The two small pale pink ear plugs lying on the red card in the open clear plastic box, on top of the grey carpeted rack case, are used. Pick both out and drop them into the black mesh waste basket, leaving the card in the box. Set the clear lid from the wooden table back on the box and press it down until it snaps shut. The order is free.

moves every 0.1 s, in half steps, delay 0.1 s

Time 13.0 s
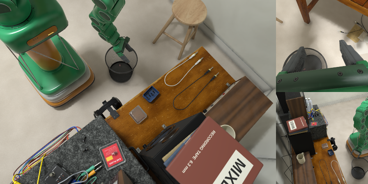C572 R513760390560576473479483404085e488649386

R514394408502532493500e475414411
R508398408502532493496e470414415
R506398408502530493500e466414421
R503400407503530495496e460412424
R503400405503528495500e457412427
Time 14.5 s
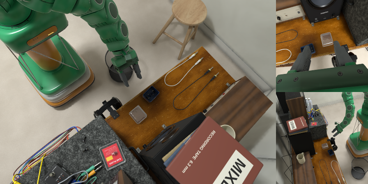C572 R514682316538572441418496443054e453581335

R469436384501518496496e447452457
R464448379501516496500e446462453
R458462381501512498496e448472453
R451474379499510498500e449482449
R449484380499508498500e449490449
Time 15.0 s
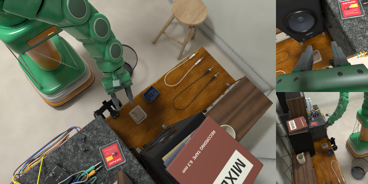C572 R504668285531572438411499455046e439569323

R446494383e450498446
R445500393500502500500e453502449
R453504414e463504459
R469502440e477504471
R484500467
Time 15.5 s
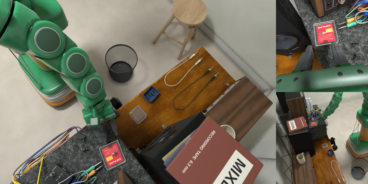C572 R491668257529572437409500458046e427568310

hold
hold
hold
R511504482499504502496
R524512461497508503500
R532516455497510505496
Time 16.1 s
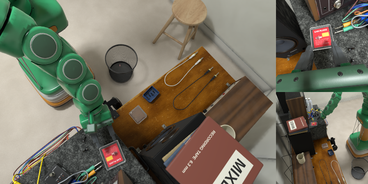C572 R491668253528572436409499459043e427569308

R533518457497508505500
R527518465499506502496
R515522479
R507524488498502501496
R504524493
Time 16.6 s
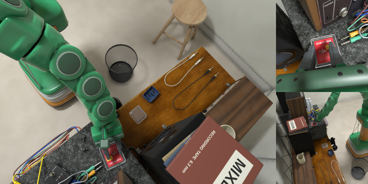C572 R498673243522572434406496465035e441574306

R501514498500500500497
hold
hold
R502500499500500500496
hold
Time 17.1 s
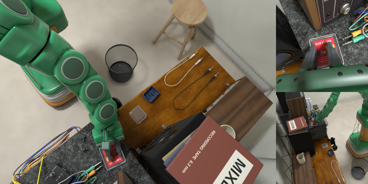C572 R498676242521572433406496465028e442577305

R501500502500500500496
hold
R500498500500500500496
hold
R500486500500500500496
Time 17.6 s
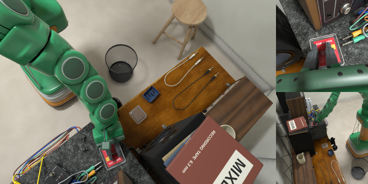C572 R498676242521572433406496465021e442577305

R500464500e499470511
R500450500e496460516
R498452501e494464514
R498466501
hold
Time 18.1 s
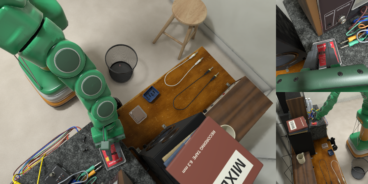C572 R498666242521571433406496465021e441569308

hold
hold
hold
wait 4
R507500529
R515500564500498500500
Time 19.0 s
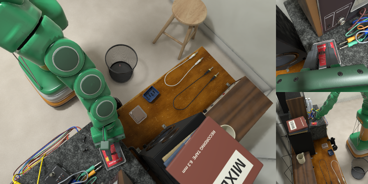C572 R498666242521572433406496465021e441568308

R525498597
R532494614500498500500e526484559
R533500624501498502500e532486565
R532508628501496502500e534494565
R530516629501494502500e534502563
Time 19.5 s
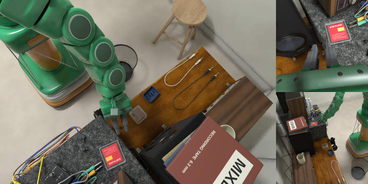C572 R504665267523571433407496464021e445566320

R528526627501490502500e537508560
R527536624501488502500
R524546622501486502500
R522556621501484502500
R517564612499482504500e547542551
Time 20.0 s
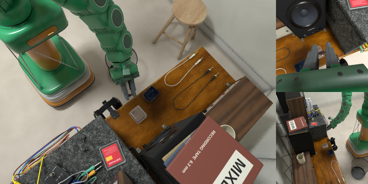C572 R511674301527571435411494455021e454569336

R511576607499480504500e550552550
R508584604499478504500e549562544
R506588596499478504500e547570538
R507590592499476504500e547576538
R504594591499474504500e548580542
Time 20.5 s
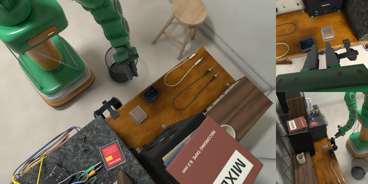C572 R514694329537571440421490440021e467585348

R503596593499474504500e547584546
R503594593499476504500e545586551
R504594591499476504500e544586556
R502596591499474504500e542588563
R500596592499472504500e539588568
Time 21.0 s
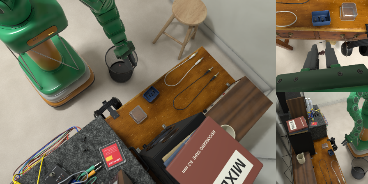C572 R515720353546572449437486424021e480608361

R496596591499472504500e534588571
R495596589499470504500e526590567
R493600588500468506500e512598548
R491598588500468506500e506598546
R486600586498466507500e497598545
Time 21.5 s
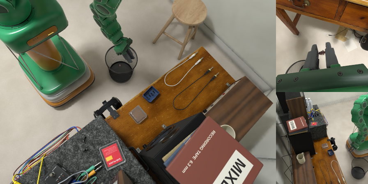C572 R515746377555574461460482410021e488633379

R486600586498464507500e495594554
R486598579499464504500e489588553
R481596577500466506500e490582566
R479594577498464507500e496576585
R479596575498464507500e497578601
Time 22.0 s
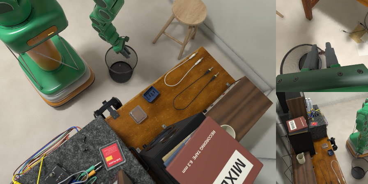C572 R511773400561576478491479403021e487658395

R476596574498464507500e494578606
R478592571498464507500
R480574558500472506500
R486552544499480504500
R492528523499488502500
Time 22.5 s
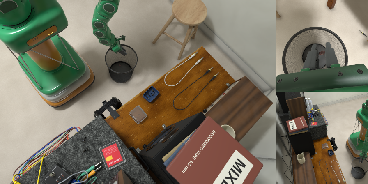C572 R506798418560580496523478405021e484678422

R496508507500496500540
R498498501500500500540
R500498500500500500540
R500500500500500500540
R500500500500500500529
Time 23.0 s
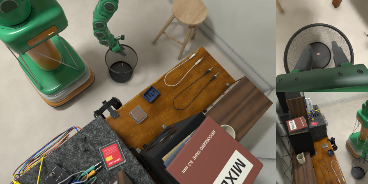C572 R505801421560580499528477407056e483682426

hold
hold
hold
hold
hold
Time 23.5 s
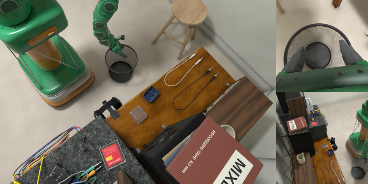C572 R505801421560580499528477407085e483682426

hold
hold
hold
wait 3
R506474486502506499503
R513444467501512498500
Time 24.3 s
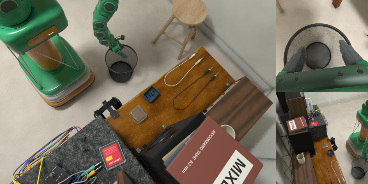C572 R505801421560580498528477407085e483682426

R519418452503516497500
R524402441503520495500
R527394436505522494500
R528394433505522494500
R525390432503522495500
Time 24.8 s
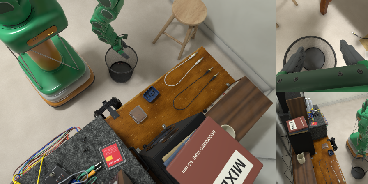C572 R510777407561578491511480403088e487663400

R527390431503522495500
R523392430505522494500e489412407
R526394427505522494500
R524398422503524495500
R520404415503526495500e472418421
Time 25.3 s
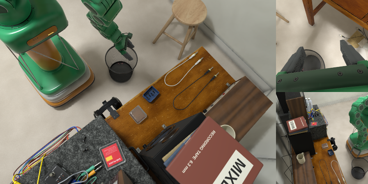C572 R516748389562576481490483402088e485639373

R519410404505526494500e468422422
R517420397505528494500e466430421
R515430389504528493500e462440422
R509440383504530493500
R507452379504530493500
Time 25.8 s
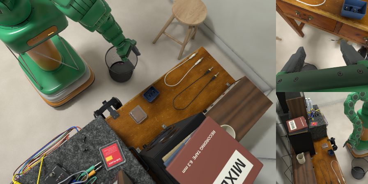C572 R521727363560574469466488407088e476620352

R504464375503528495500e462470428
R501478372503528495500e465480433
R499486371505528494500e465490433
R497496371504528493500e466502435
R494504375504528493500
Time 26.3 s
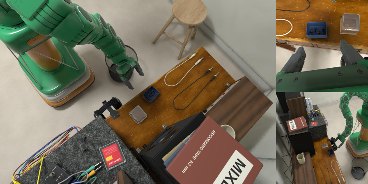C572 R521720329554572457442494419088e465613332

R492510377503526495500
R492512383503524495500
R494510410503518497500
R496506437501514498500e496504480
R497504470
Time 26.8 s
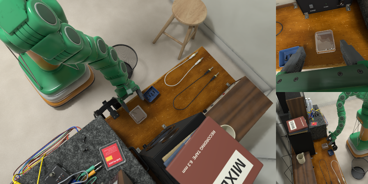C572 R520722300547572448426500433088e457616318

hold
hold
hold
hold
R514522485500500500493e525512505
R529544472e545528511
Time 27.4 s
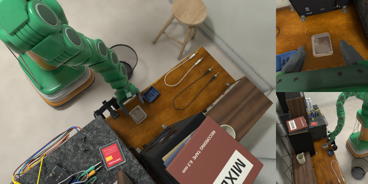C572 R520723297546571447425500434087e457616317

R531548470e545536511
R523546480e541532513
R514542485e533532511
R512536490
R505522496
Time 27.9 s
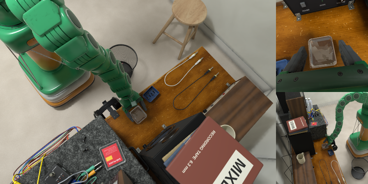C572 R526736291546571447425500434081e468624320

hold
hold
R500500500500500500493
hold
R500500500500500500493
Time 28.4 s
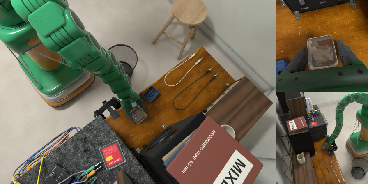C572 R527738291546571447425500434074e470627320

hold
R500500500500500500493
hold
hold
hold
R496470495500502500493
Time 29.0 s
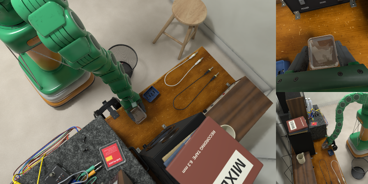C572 R527738291546571447425500434066e470627320

R493436492500504500504
R492406488500506500500
R490386486500508500500e475398493
R487378483500510500500e477388499
R487372479500510500500
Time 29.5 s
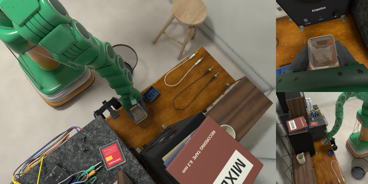C572 R524717289543571445422500438066e464611318

R488374481500510500500
R487374483500510500500
R482374476500512500500e473390523
R476382468500512500500e473396523
R465394452500512500500
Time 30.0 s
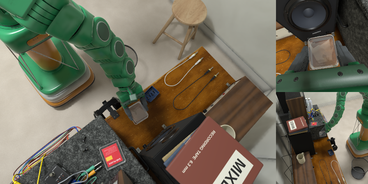C572 R520683283538571441416500446066e456582321

R455412440501512502500
R448434430500514500500
R444452425498514501500
R451472433498510501500
R464484450500508500500e478490482
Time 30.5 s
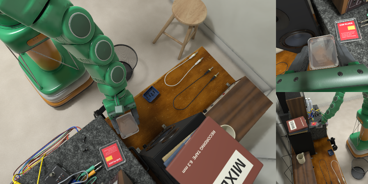C572 R507664266531571437410500456066e444565319

R482494474e491494492
R493498492
hold
hold
R491504476
R481510449
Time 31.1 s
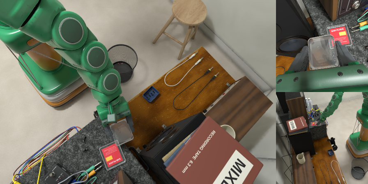C572 R504663261529572436409500459066e441563317

R472512429
R471514425
R475518437500498500500
R482520453
R490522474
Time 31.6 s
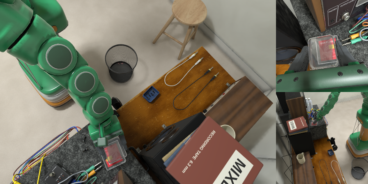C572 R498667244529572437409500458066e437568307

R497526490e502522487
R499526498e504522493
R500522500e502518493
R500518500e500516494
R500516500e501514496
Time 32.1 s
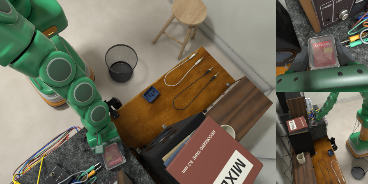C572 R496674241529572437409500458066e436573303

R500520500500500500500e503516495
R500524500
hold
hold
R500514500
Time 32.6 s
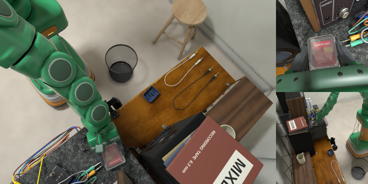C572 R496675241530571436409500458066e436575302

R500504500
R500496500
R500488500
R500488500
hold
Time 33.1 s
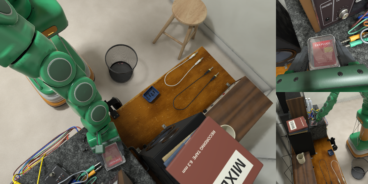C572 R496673241530571437409500458066e436574303

hold
R500504500
R500510500500500500524
R500508500
hold
hold
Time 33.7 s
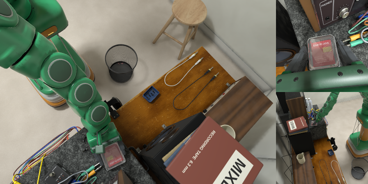C572 R496675241530572437409500458081e436574302

R501496502
R495480510
R490462522
R484446536
R479440548
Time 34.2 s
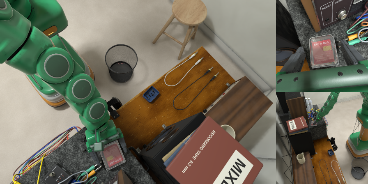C572 R495670243530571436409500458090e434571304

R476438553e470440545
R476444551
R480456544
R485470534
R493486517
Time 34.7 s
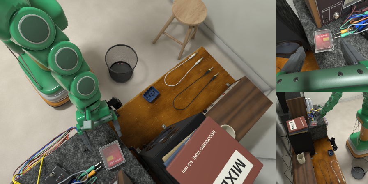C572 R489655256530571436409500458090e426557315

hold
R500498500
hold
hold
hold
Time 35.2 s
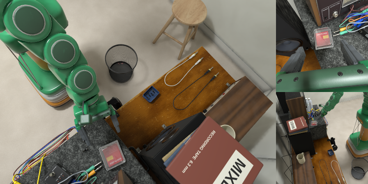C572 R488654258529571437409500458090e424555316

hold
hold
hold
hold
hold
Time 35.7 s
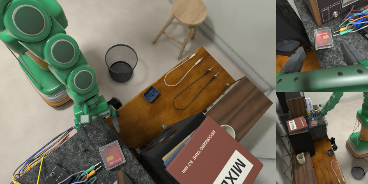C572 R488654258529571437409500458090e424555316

done
